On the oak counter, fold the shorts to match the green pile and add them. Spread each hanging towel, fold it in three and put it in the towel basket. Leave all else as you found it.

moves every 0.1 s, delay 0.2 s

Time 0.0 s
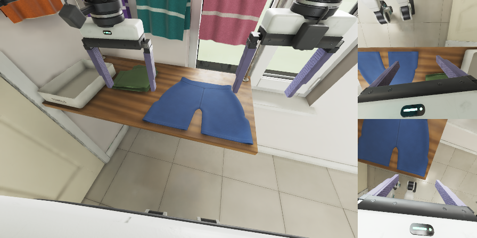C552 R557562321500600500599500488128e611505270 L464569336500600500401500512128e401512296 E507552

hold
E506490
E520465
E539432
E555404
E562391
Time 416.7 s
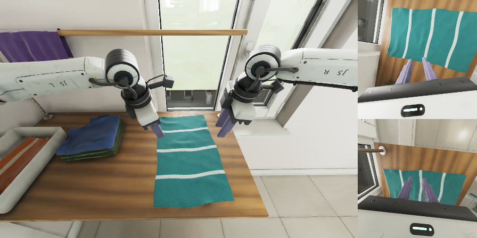C542 R539593332489598516497516401034e611519281 L483593331515596522537515408035e403528291 E500542

R501505468496499499500 L503506465496509503500
R500507466496499499500 L503507464495509503500
R499509466496499499500e502498496 L504509463495508503500
R498511467496499499500 L504511463496508503500
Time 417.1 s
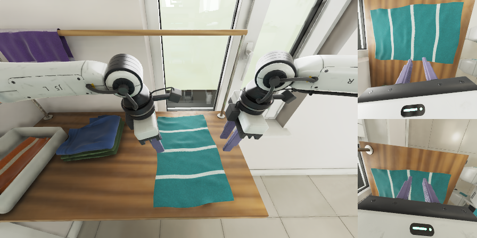C542 R540595318491599511499511401037e614520278 L485595316512598514522512403035e404527291 E500542

R497511468496499499500 L503512465496508503500
R497513469497499498500 L503512467496507503500
R497514472497499499500 L502513469496506502500
R497514476497500499500 L502514473497505502500e507502504
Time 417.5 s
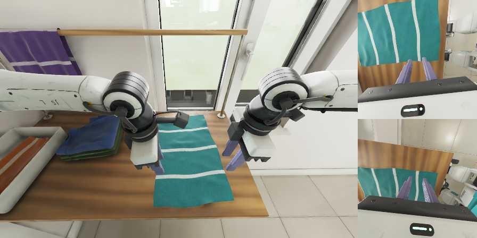C542 R539599303493600506501506400037e615520277 L487599300508599507510507401035e407528293 E500542

R498513480498500499500 L502514478497504502500
R499514484 L502514483
R499517487498500499500 L501516487498501501500
R500518490 L500518490
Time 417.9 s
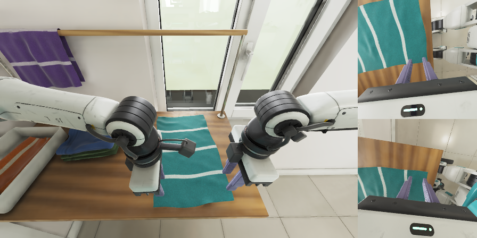C542 R538606293494600503501503400037e614522279 L488606289505600503503503400035e410531295 E500542

R500517494 L500517493
R500514496 L500513495
R500507497 L500508498
R500502499
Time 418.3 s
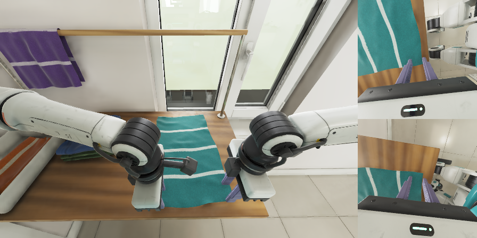C542 R538613289495600501501501400037e613526281 L488613285505600501502501400035e411535295 E500542

hold
R500500500
hold
R500501500 L500501500
R500504500 L500504500
R500507499e497499502 L500506500
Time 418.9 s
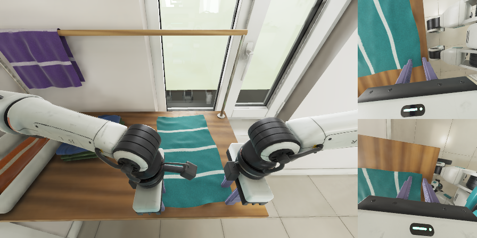C542 R538615288495600501501501400037e613526281 L488614284505600501502501400035e411535296 E500542

R500507499e497500502 L500507500
R500506499 L501507500
R500505499 L501505500
hold
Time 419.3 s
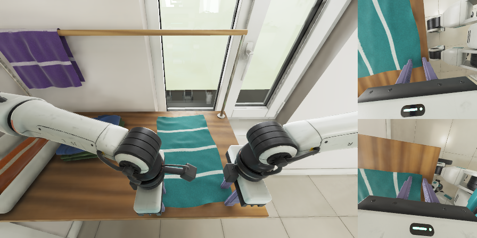C542 R538617288495600501501501400037e613527281 L488617284505600501502501400035e412537296 E500542

L500502500
hold
R500502499499500500495 L500502500499500500497
hold
hold
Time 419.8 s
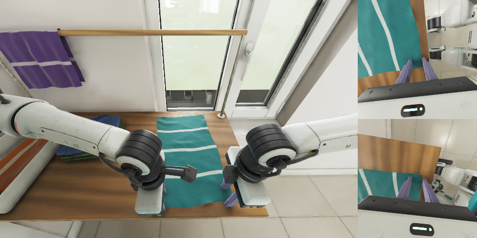C542 R538618288496600502501502400037e613527282 L488618285505600502502501400035e412537296 E500542

hold
hold
hold
R501503500499500500495 L500502500499500500496
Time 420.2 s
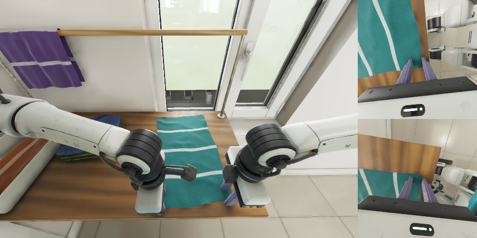C542 R538618288496600502501502400032e613527282 L488617285505600502502501400032e412537296 E500542

hold
R501502500499500500497 L500502500500500500496
R500502501 L500502501
R500502501499500500496 L500502500499500500497
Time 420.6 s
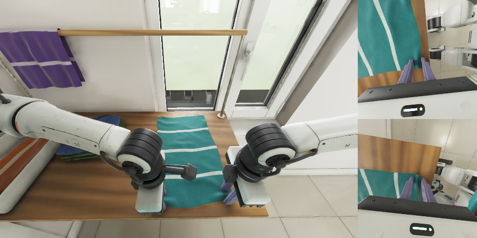C542 R538618289496600501501501400025e613527282 L488617285505600502502502400024e412537296 E500542

L500502501
R501502501500500500496 L500502501499500500495
L500502501
R501502501499500500497 L500502501500500500497
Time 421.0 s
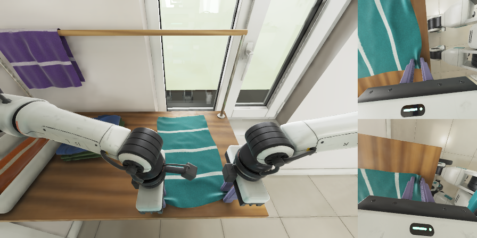C542 R538618289496600501502501400017e612527282 L488617286504600501502501400016e412537296 E500542

R501502502
R500503502500500500493 L500502501499500500493
R500503502500500500493 L500502502499500500493
R500502502 L500502502
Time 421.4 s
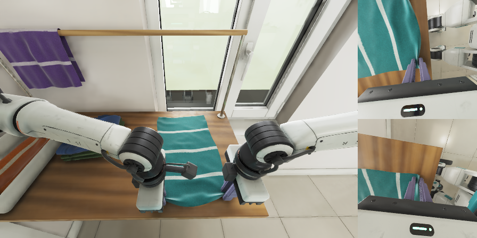C542 R538618290496600501502501400005e612527282 L488617286504600501502501400004e412537296 E500542

R500502503 L500502503
hold
hold
R501503501 L499502501
